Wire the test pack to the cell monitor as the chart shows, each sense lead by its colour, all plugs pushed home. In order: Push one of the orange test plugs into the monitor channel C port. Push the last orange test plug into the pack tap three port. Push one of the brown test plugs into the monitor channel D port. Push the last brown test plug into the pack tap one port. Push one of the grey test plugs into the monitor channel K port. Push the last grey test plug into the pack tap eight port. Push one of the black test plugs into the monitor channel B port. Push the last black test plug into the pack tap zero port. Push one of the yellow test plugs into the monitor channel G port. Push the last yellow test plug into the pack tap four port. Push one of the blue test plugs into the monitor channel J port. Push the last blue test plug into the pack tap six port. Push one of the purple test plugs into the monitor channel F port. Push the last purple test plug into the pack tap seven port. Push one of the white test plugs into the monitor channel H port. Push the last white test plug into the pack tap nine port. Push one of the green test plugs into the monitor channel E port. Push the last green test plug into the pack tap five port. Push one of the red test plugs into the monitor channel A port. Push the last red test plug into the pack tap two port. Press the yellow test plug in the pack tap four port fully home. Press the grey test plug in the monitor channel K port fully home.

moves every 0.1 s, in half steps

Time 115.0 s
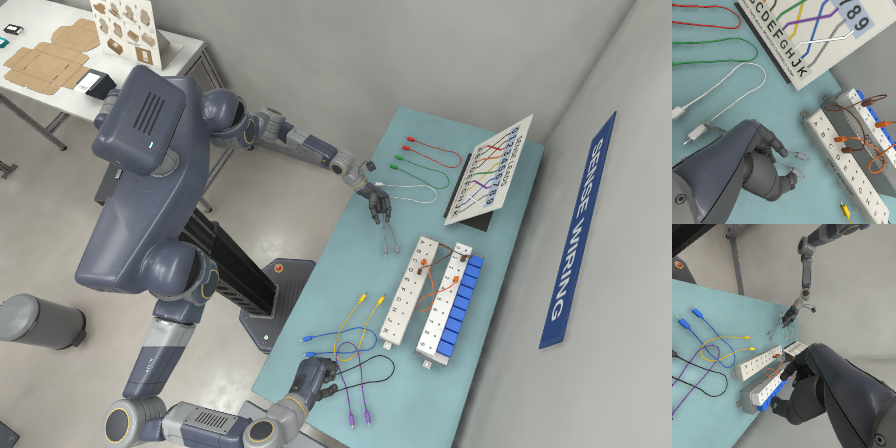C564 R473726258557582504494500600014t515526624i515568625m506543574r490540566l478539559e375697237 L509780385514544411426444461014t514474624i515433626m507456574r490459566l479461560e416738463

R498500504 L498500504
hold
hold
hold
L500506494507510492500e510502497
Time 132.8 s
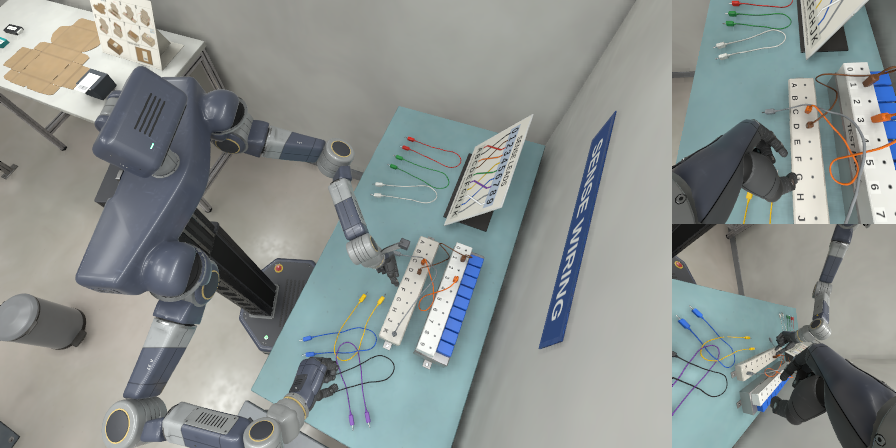C564 R473726258557582504494500600014t515526624i515568625m506543574r490540566l478539559e375697237 L517774331533578447491446416015t515474624i515432625m506456574r490460566l478461559e476719408

L500500511495486502500
L503502519489472506500
L504504523487466510500
L504506523487466510500
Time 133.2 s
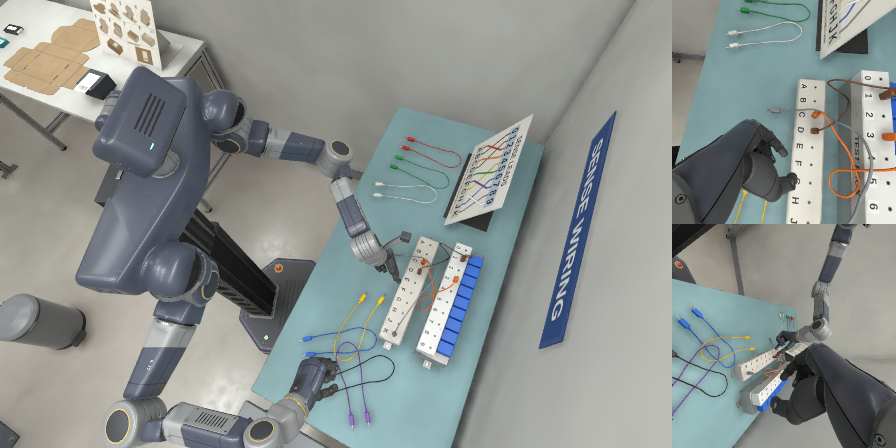C564 R473726258557582504494500600014t515526624i515568625m506543574r490540566l478539559e375697237 L517774333537576447504442419015t515474624i515432625m506456574r490460566l478461559e475721410

L502506520488466508500
L502504520488466508500
L504504521489466511500
L505504519489464511500
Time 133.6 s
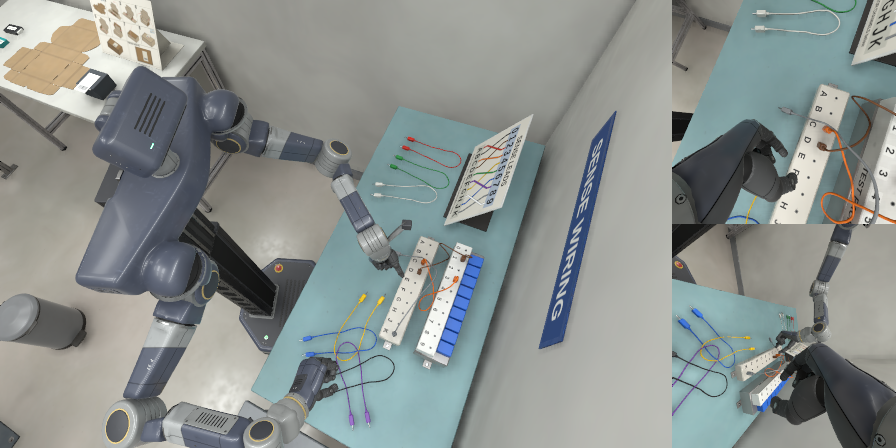C564 R473726258557582504494500600014t515526624i515568625m506543574r490540566l478539559e375697237 L519776338546575452532436430015t515474624i515432625m506456574r490460566l478461559e473724411

L503504519487466510500
L503504519490466509500
L503504519490466509500
L503504519489466511500
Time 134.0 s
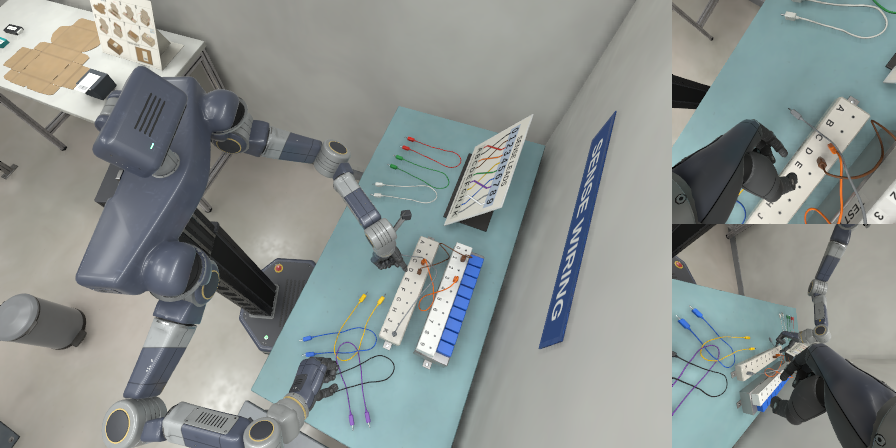C564 R473726258557582504494500600014t515526624i515568625m506543574r490540566l478539559e375697237 L521777342552575460553434447015t515474624i515432625m506456574r490460566l478461559e472726413

L503504519489466511500
L504504517491466511500
L504504517491466511500
L504504517491466511500
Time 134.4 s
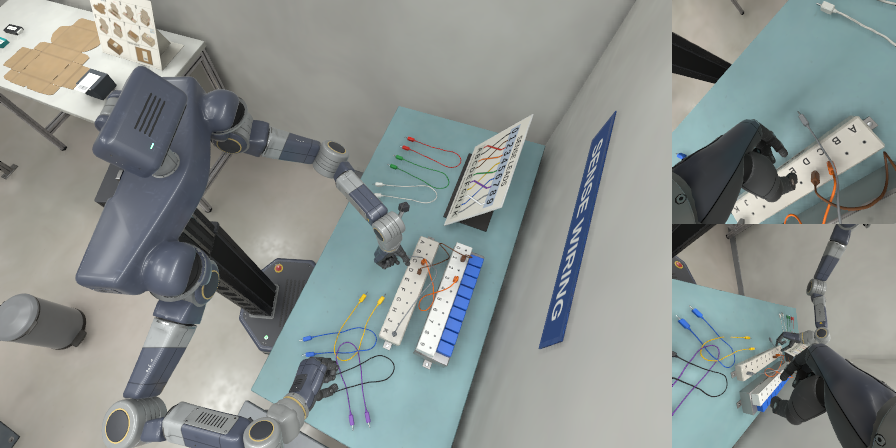C564 R473726258557582504494500600014t515526624i515568625m506543574r490540566l478539559e375697237 L522778346555577468570437468015t515474624i515432625m506456574r490460566l478461559e471727413

L504504517491466511500
L503504514490466513500
L505504515492466514500e492508493
L505504515493466512500e494506493
